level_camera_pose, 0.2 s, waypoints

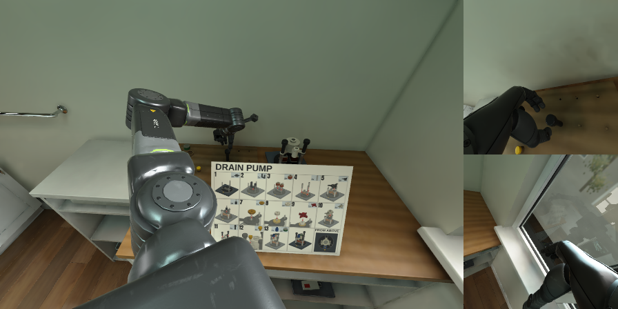R 498 175 -88, 0 100 0, 91 0 42, 96, tips 15 -12 123, 21 106 124, 4 106 125, -13 107 122, -28 104 102. L -24 538 688, 0 100 0, 46 0 -89, 40, tips 15 -20 124, 23 -74 125, 6 -74 125, -10 -40 66, -21 -39 59. Base. Head 65 41. Camera 1484, 0 65 76, 100 0 0
R625544228500600500591500542096t500500500i500500500m500500500r500500500l500500500 L494635422500600500546500411040t500500500i500500500m500500500r500500500l500500500 B500500500 E500500

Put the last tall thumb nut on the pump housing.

Lt500499500i500501500l501500499 B500500501
